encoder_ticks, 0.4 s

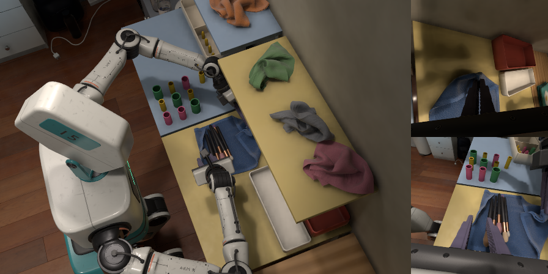R joints 82 34 -98 112 90 -39 -16, 385 67 86, 0 68 -73, 100 0 0, 34. L joints 85 48 -100 84 -61 41 -155, 587 146 74, 28 -62 -73, 1 -76 65, 4. Torso joints 301. Base. Camera 267 -600 1515, 9 46 -88, 93 -35 -9
2983,2431,931,3328,3073,1602,1868,34,3011,2598,906,3001,1355,2515,283,4,301,0,0,2048

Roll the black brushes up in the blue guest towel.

2967,2359,897,3321,2955,1604,1988,34,2932,2542,972,2855,1451,2580,139,0,302,0,0,2048
